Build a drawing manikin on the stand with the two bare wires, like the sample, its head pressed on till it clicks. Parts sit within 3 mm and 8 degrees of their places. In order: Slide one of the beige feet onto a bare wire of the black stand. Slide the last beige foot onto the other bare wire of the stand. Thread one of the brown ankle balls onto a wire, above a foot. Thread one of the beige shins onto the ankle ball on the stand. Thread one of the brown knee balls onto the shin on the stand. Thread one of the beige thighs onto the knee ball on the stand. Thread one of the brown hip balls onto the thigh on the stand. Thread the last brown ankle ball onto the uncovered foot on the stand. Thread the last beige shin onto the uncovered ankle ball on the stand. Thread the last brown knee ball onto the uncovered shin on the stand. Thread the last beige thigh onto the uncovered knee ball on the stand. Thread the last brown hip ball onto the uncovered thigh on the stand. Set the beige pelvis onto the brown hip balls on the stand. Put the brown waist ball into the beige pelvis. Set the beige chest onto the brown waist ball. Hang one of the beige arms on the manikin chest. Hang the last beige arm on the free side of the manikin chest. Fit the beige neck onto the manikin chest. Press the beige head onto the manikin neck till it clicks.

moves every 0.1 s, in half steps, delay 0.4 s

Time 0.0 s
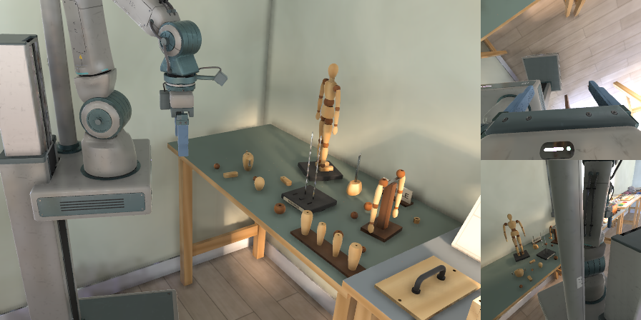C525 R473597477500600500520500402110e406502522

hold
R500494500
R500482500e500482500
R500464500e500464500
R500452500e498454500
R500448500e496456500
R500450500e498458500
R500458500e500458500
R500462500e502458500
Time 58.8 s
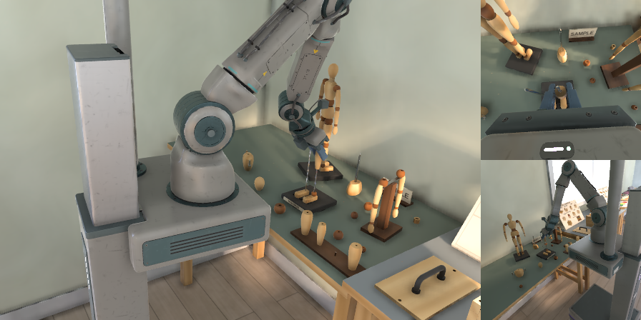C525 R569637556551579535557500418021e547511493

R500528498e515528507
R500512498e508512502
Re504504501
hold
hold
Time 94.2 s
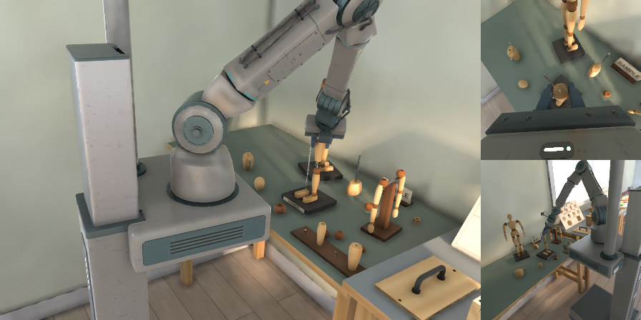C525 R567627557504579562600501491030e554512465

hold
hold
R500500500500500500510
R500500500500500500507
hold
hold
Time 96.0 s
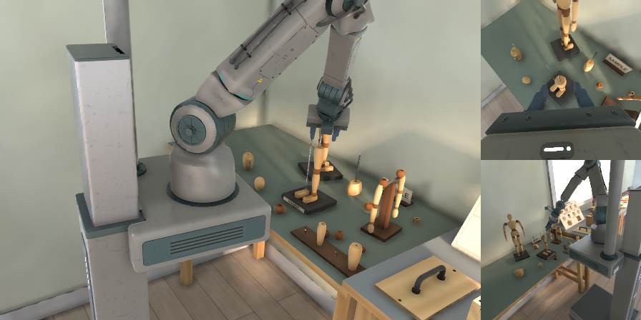C525 R567612548508579561599501486051e544504451

R576528566500524500500
R574558547500528498500
R566584517500528498500
R555598491500526498500
R545604468500524498500
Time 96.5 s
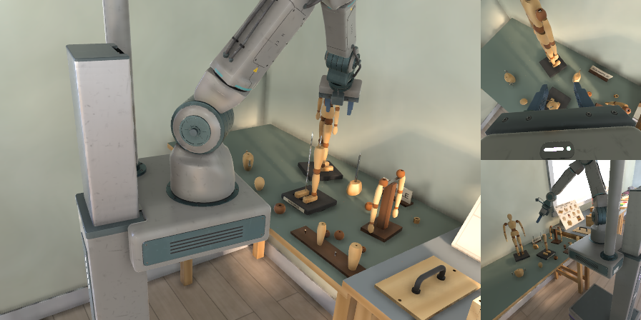C525 R581599564520579558594501467051e538499467

R537606460498520498500
R529606455498520500500
R528606453500520500500
R528606453500520500500
R527604455498520498500
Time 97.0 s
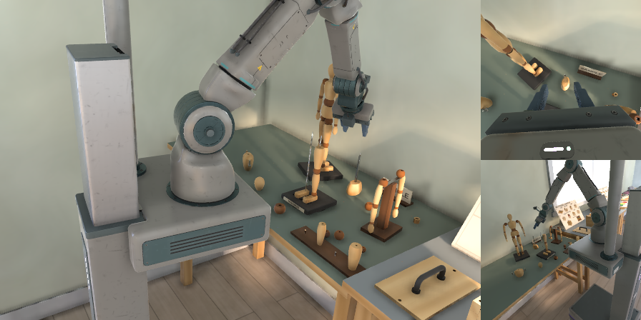C525 R597620567533579553584501446051e544507490

R529602459498518498500
R526600462500516500500
R524586474500512500500
R518564489500508500500
R510532500
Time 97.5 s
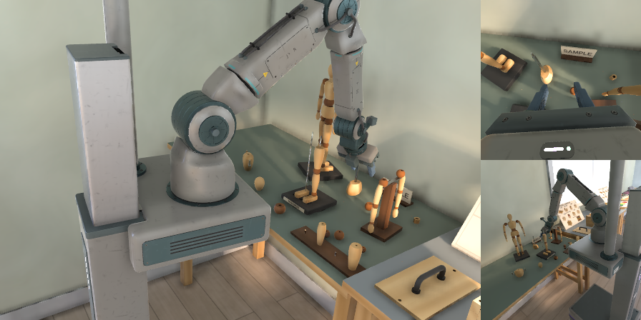C525 R604648556542579545573501432051e553522502

R504510501
hold
hold
hold
hold
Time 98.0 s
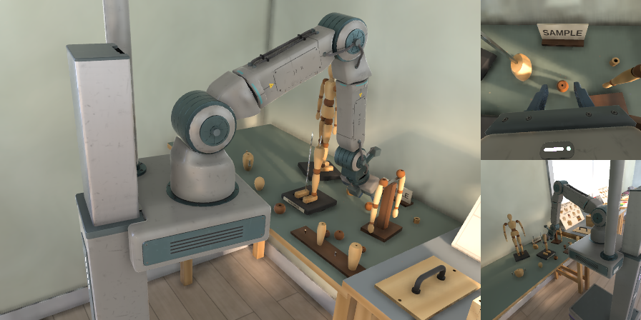C525 R610667550546579541566501425051e561538507

hold
R505514503498500500500
R513528509
R514536511
R513530509500502498500
R507518505
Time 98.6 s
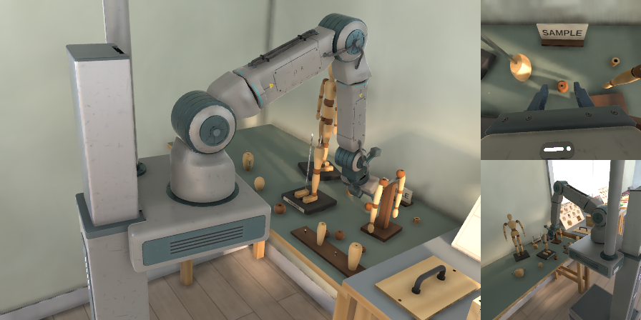C525 R610667550546579541566501425051e561538508

R502506502500500500500
hold
hold
hold
R500500500500500500495
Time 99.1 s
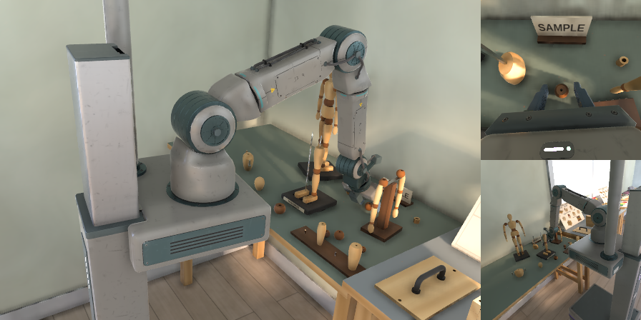C525 R613674553547579540566500425051e563545511

hold
R500500500500500500495
hold
R500500500500500500495
hold
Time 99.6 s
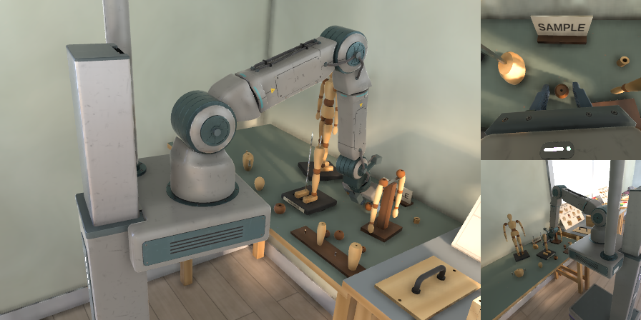C525 R613674553546579540566500425046e563545510

R500500500500500500495
hold
R500500500500500500495
hold
R500500498500500500495
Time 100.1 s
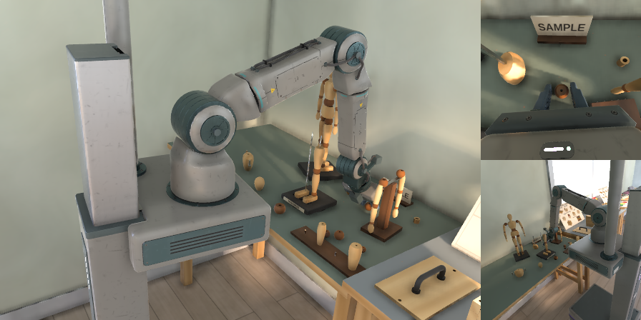C525 R613674553546579540566500425032e563545510

hold
R500498500500500500495
hold
R500500500
hold
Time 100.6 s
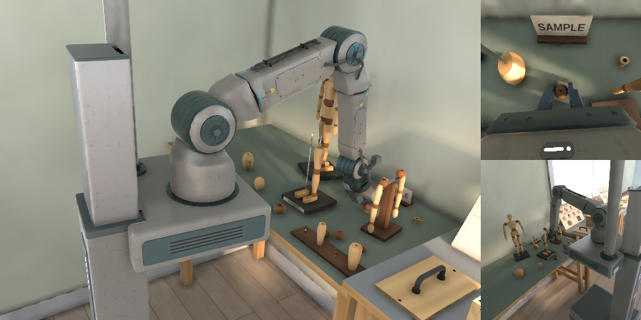C525 R613674553546579540566500425027e563545510

hold
R498474502498500502500
R493448505495500505500
R481436515489502514500
R467440522481504523500
R460442527476504526500
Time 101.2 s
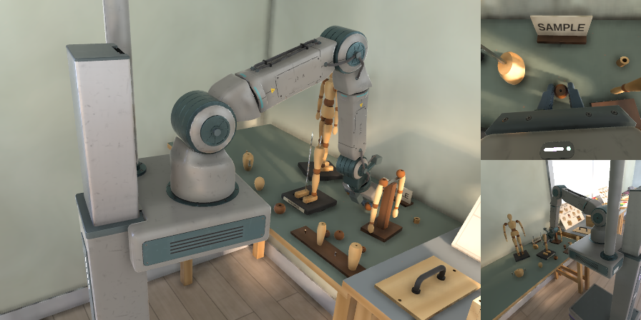C525 R613674552546579540566500425027e563545510

R456442528476502528500
R450432525478502526500
R443422521481504523500
R438416514489506512500
R435414507
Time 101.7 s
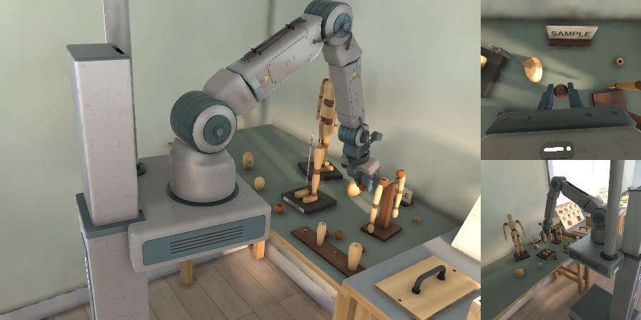C525 R605658557533590527564500424027e553530513

R438414496505504493500
R437414489511504486500
R438416485516504479500
R440416484519504475500
R442420482519504475500
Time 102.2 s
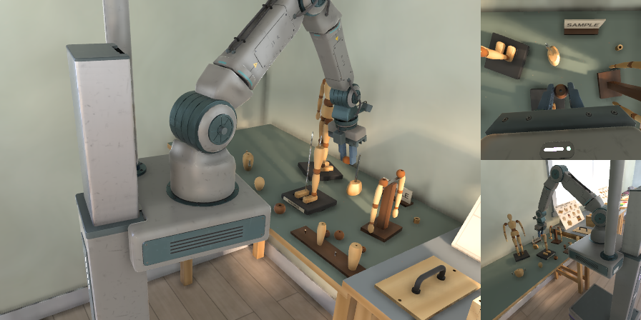C525 R590637561522596517562500422027e538515515

R444424483517504475500
R456454487514504480500
R471488492509502485500e453492503
R489508496504500493500e484502509
R496506497501500496500e495502505
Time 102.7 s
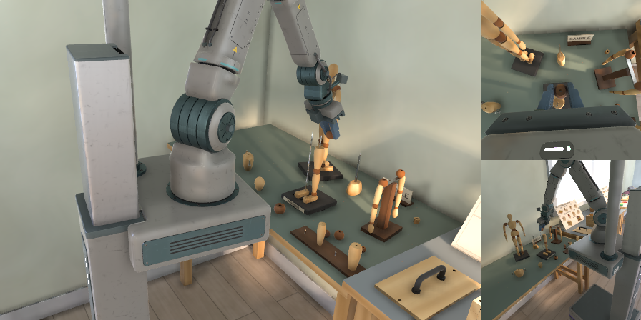C525 R574615557542586530559500419027e511496507

Re500500502
hold
hold
hold
hold
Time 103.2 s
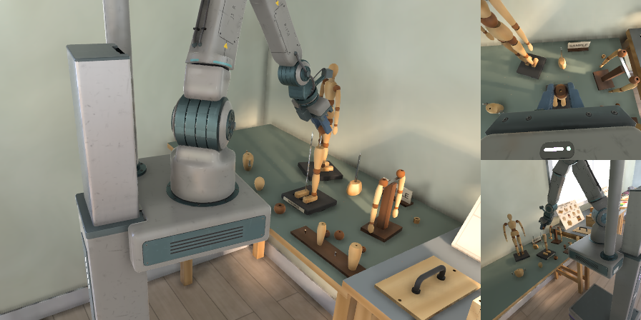C525 R568612555550579535558499418027e499493507

hold
R500504502
R500508502
R500510502
R500510500
R500512500
R500512500
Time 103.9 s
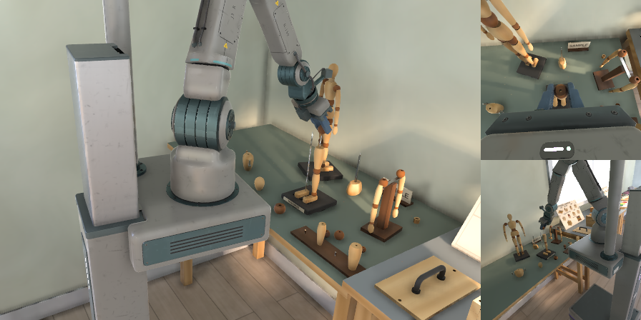C525 R568612555550579535558499418027e499493507

R500512500
R500512500
R500512500
R500508500
R500506500
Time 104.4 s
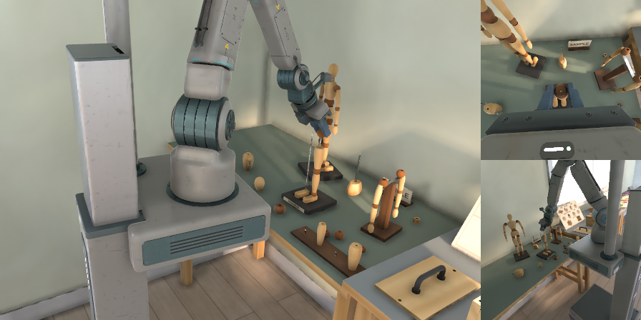C525 R568615556550579535558499418027e500494509

hold
hold
hold
R500516500
R500532500
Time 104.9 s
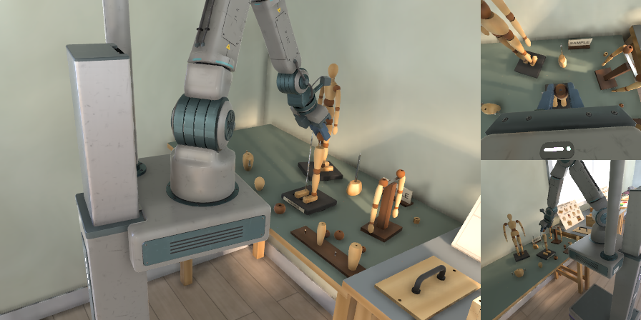C525 R568618556550579535558499418027e502495511

R502534500
R500522500
R500510500
hold
hold
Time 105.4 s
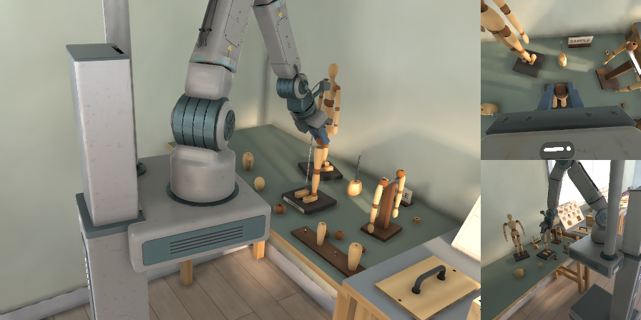C525 R568622556550579534558499418027e503497514

R500502500500500500510
R500502500500500500507
hold
hold
R500498500
hold
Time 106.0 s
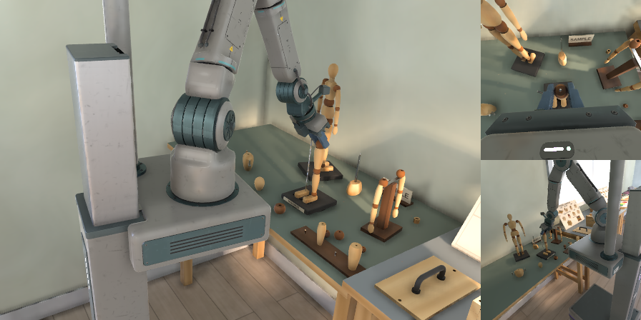C525 R568624556550579535558499418027e505499516

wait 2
R486480489
R472462476500502500500
R471464451502510500500
R485486432500520500506
R511524425500528500500
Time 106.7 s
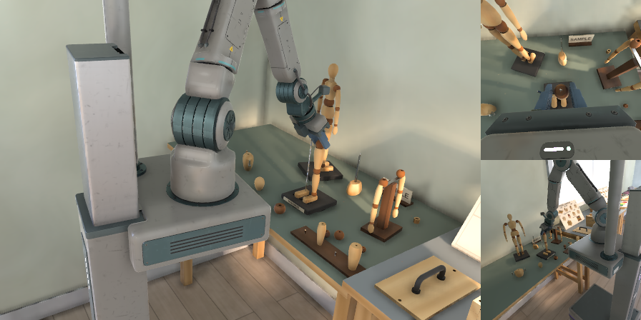C525 R568624556550579535558499418034e505499516

R531554425500534500500e525532550
R544570423500538500500
R544572423500538500500
R542572421500538500500
R542570421500538500500
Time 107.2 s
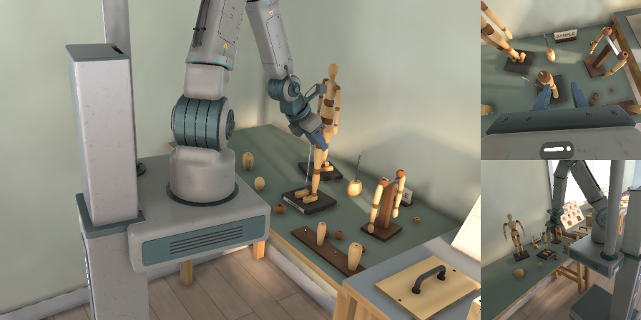C525 R566624538556579525541500409040e501496513

R540570422500538500500
R540570422500538500500
R540570422500536500500
R540570424500536500500
R540570424500536500500
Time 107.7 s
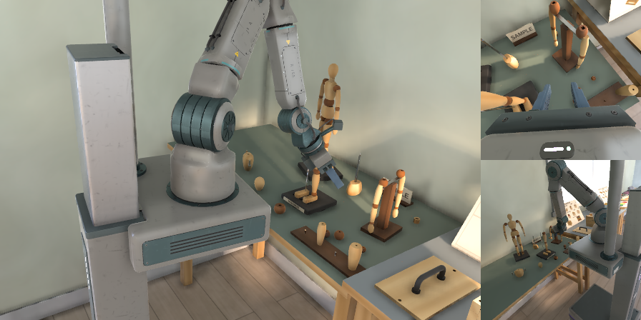C525 R577641520561579507511500401040e514509525

R538570430500534498500
R531562447500526500500
R523548468500514500500e535554507
R513526484500506500500
R505508495
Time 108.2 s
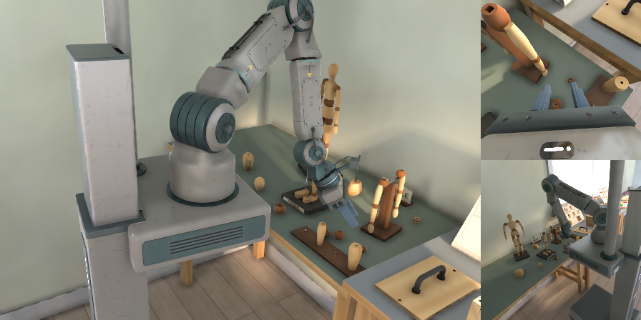C525 R587660500560579486477500403040e534528532

hold
hold
hold
hold
hold
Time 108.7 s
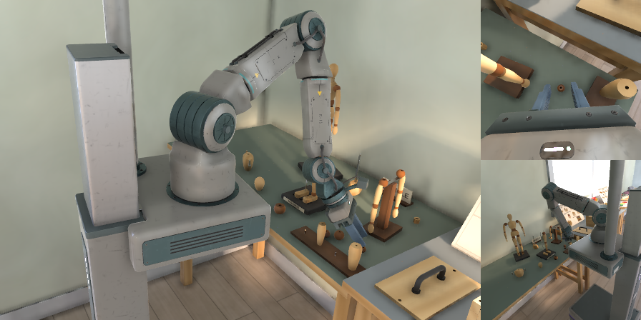C525 R591668493558579480467500405040e542540533

R506514499
R511526496498498500500
R513530496
R511526496
R507516497
hold
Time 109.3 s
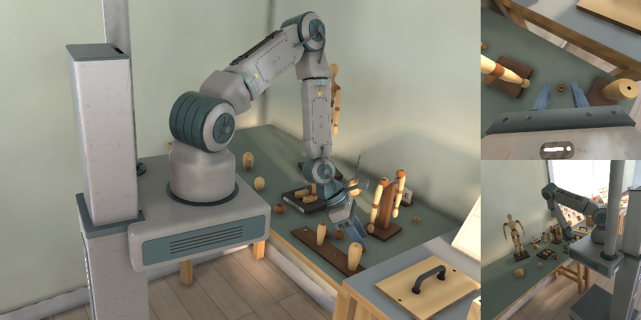C525 R592670493558579480468500405040e543541533

R500500500
R500498500500500500495
hold
R500500500500500500495
hold
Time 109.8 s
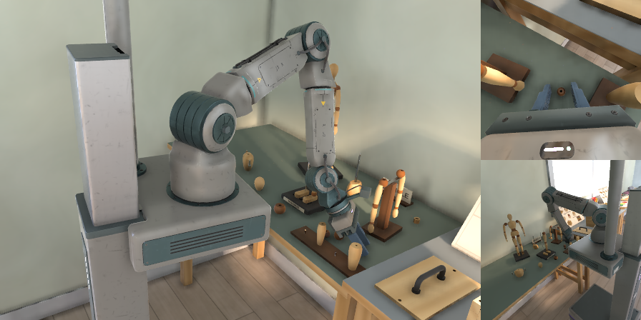C525 R594675493558579480468500405040e546546533

R500500500500500500495
hold
R500500500500500500495
hold
R500500500500500500495
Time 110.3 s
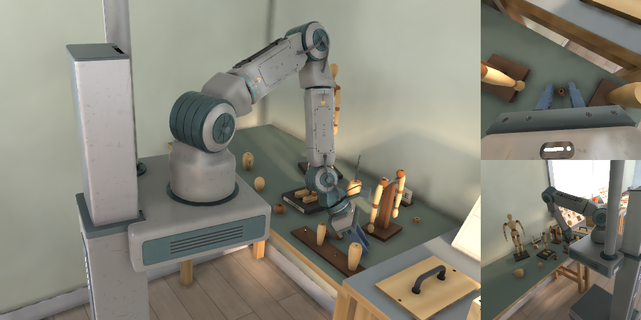C525 R594674493558579480468500405025e546546533

hold
R500500500500500500495
hold
hold
hold
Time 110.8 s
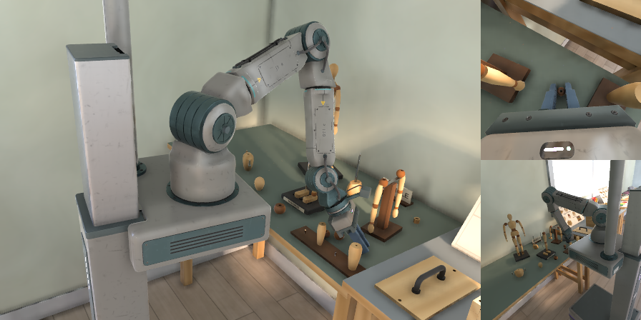C525 R594674493558579480468500405017e546546533

R500474500
R497446505500502500500
R490420518500504500500
R484410531500506500500
R482402539500508500500
R482402541500508500500
R481402543500508498500
R479404543500508500500
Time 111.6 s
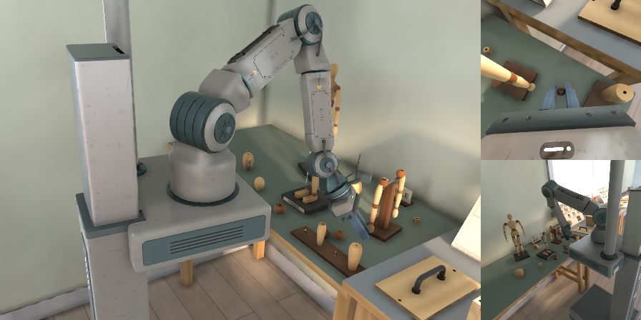C525 R593662495558579479467500406017e540537533

R479404545500510500500
R478406547498510500500
R477410555498508498500
R473416562498508498500
R469430571498510498500
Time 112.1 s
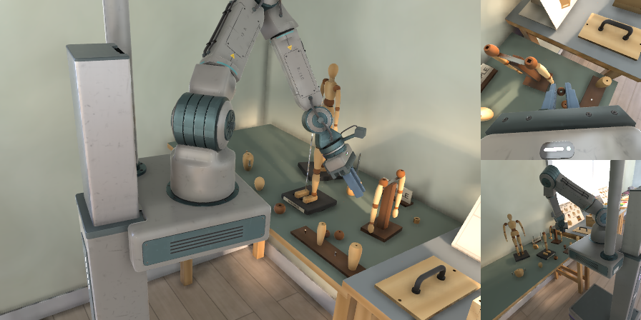C525 R588636506556579476460500408017e511518536

R464448580498510500500
R460470590498510500500
R459486594500508500500
R458490596500508500500
R456488595500508500500
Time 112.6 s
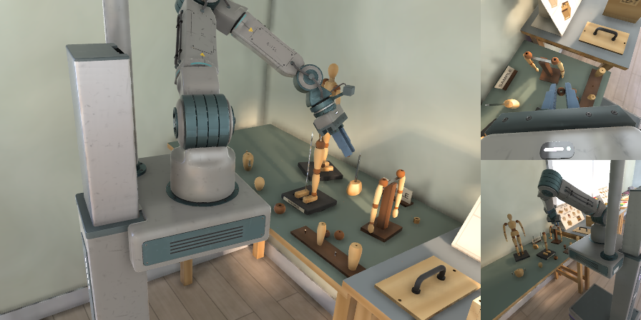C525 R580615523554579471452500412017e475524545

R456484595500508500500
R460486590500508500500
R471504565
R482522537500502500500
R493520515
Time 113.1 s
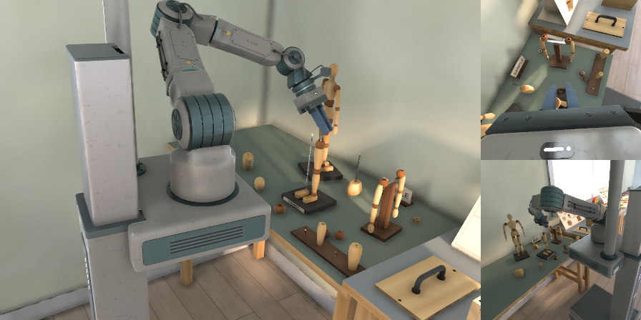C525 R569611548552579466446500416017e457539549

R499508504
hold
hold
hold
hold
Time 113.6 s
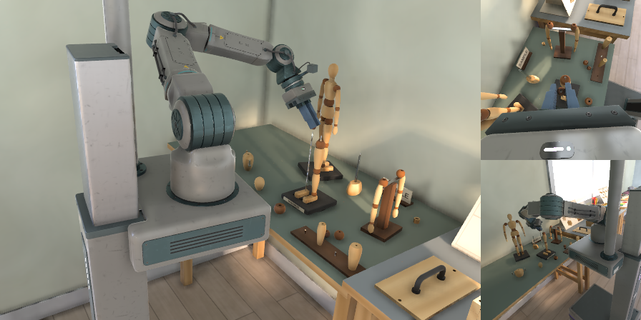C525 R563612560551578465443500418017e453546551

hold
R500502500
R500504500
R500508500
R502510500
R502512500
R500512502
R500512500
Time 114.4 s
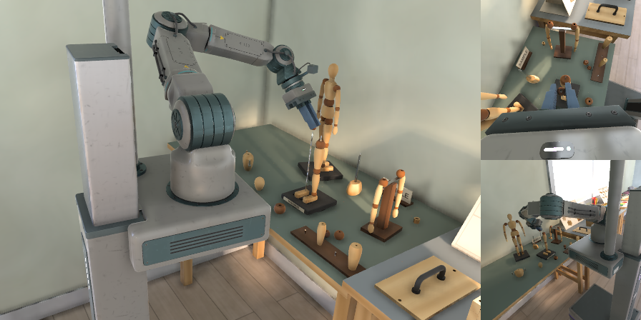C525 R563613560551579465443500418017e454546551

R500510500
R500510500
R500508500
R500506500
hold
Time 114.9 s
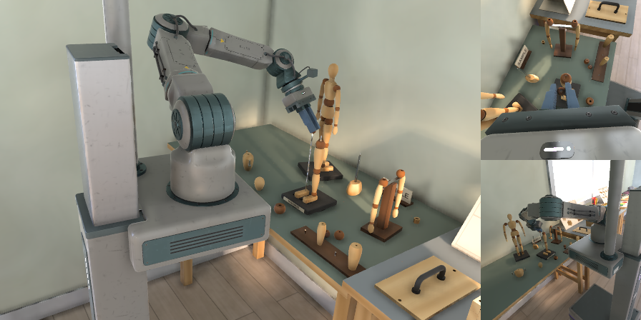C525 R563616560551579465443500418017e454548551

hold
hold
R500528500
R500556500
R500580500
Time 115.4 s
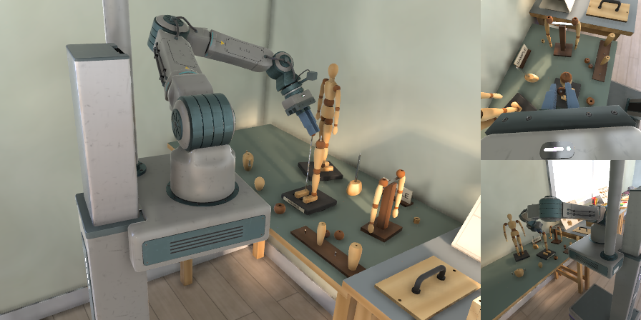C525 R563618561551579465443500418017e454549552

R500590500e509556518
R502598498
R500600500
R500598500
R500596500
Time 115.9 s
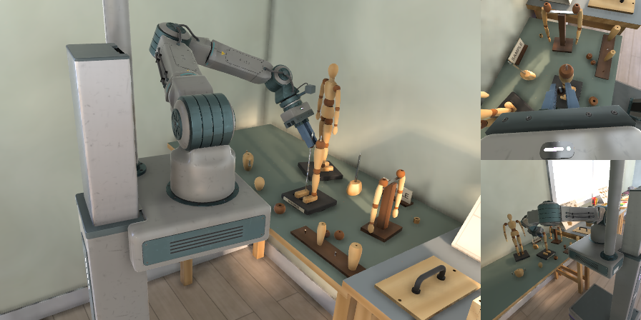C525 R563630561551578464443500418017e455554554

R500588500
R500574500
R500552500e505538503
R500532500
R500516500
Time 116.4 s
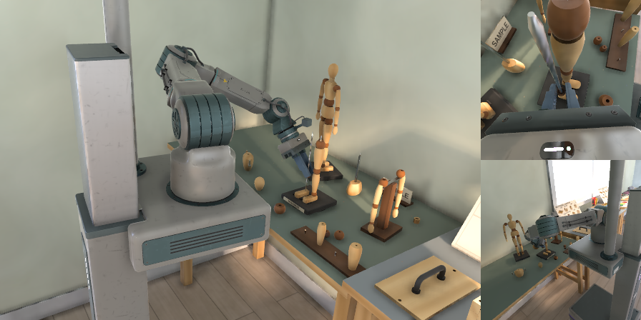C525 R563656560551578464443500418017e458569558

hold
hold
R500500500500500500510
R500500500500500500506
hold
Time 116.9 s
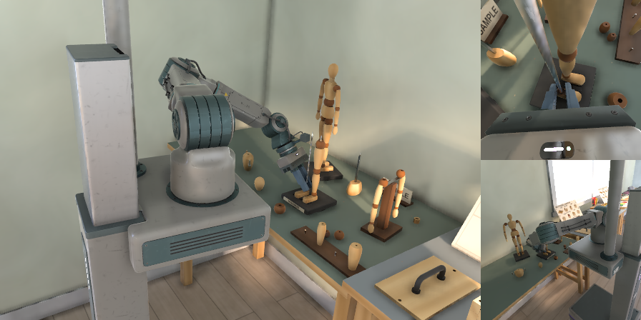C525 R563666560551578465443500418017e460578559

hold
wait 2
R486480509
R468460518500500500523
R448442514500504500500
R437440498500508500500
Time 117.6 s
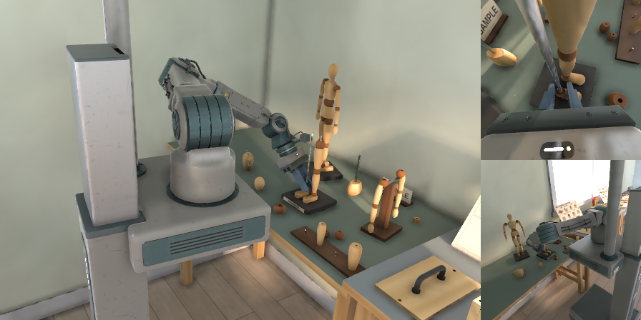C525 R563666560551578465443500418023e460578559

R436452465500514500500
R443470429500518500500e444472473
R464484405500522500500e463478480
R484490395500522500500e487482491
R497496391500522500500
